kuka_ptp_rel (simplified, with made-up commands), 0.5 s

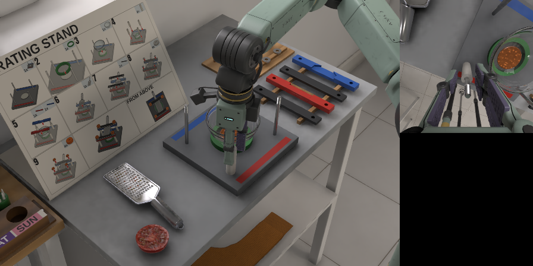R joints 12 109 -77 124 -68 90 72, 445 304 89, 0 0 -100, 67 -74 0, 34. Torso joints 583. Base. Camera -204 772 882, 63 -38 -68, -51 -86 0

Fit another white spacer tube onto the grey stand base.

PTP_REL {A1 0.24, A2 2.07, A3 3.72, A4 -2.27, A5 3.71, A6 2.53, A7 -1.00}
